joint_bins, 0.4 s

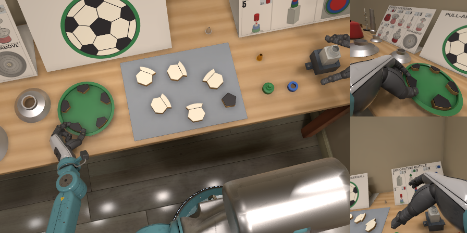R joints -3 41 29 137 65 -64 55, 437 -297 271, 36 72 -59, 92 -36 13, 96, tips 15 -12 123, 21 106 124, 4 106 125. L joints -16 61 -9 102 -18 -21 147, 466 435 23, 63 -48 -61, -61 -79 1, 21, tips 15 -22 124, 15 -72 125, 6 -43 67. Torso joints 312. Base. Camera 106 194 1352, 24 -5 -97, -22 -98 0

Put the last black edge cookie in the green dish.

128 128 128 128 128 128 128 255 128 128 128 128 128 128 128 128 128 125 133 131 133 132 125 129 62 128 132 128 128 124 129 128 129 128 128 128 128 128
